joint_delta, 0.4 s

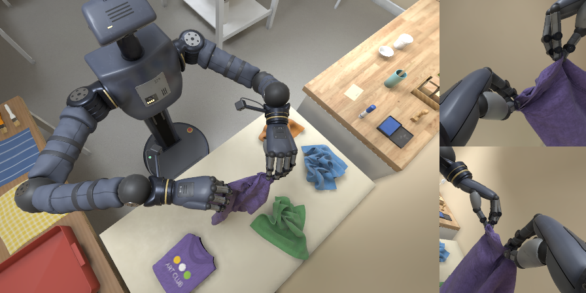R joints 102 47 -80 98 92 -26 9, 619 -54 1287, 46 54 -71, 46 54 71, 0, tips 16 39 125, 21 50 126, 7 50 126, -12 47 122, -28 49 109. L joints 74 30 -36 94 62 -59 9, 658 75 1272, 50 -41 -76, -59 49 -65, 0, tips 16 -44 124, 21 -57 127, 4 -55 125, -13 -50 122, -28 -52 110. Torso joints 699. Base. Camera 684 -140 1839, -29 26 -92, 63 78 2

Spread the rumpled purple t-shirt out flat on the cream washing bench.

R500500501500502499498500t505538480i497477489m497488494r500500500l500500500 L500500500500500500499555t499533500i500476498m500475500r501473500l501473499
